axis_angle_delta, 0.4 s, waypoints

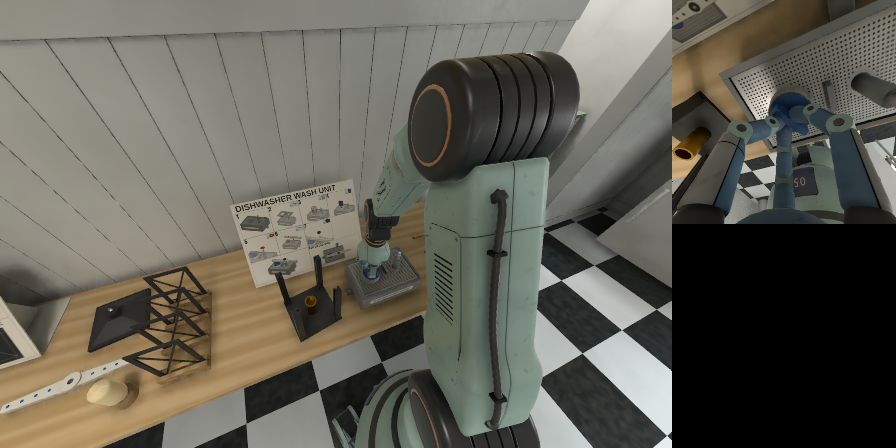R 338 -129 102, 0 1 -100, -88 -48 0, 3, tips 0 -5 145, 17 5 145, -5 3 140. Base. Camera 41 170 724, 61 -35 -71, -50 -86 0

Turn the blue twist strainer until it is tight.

rotation: 0.37 0.12 -0.92 0.1; gripper: 0.0; thumb: 0.0 -0.6 -0.4; index: -0.9 -0.2 -0.5; middle: -0.5 0.4 0.0
base: 0.0 0.0 0.0
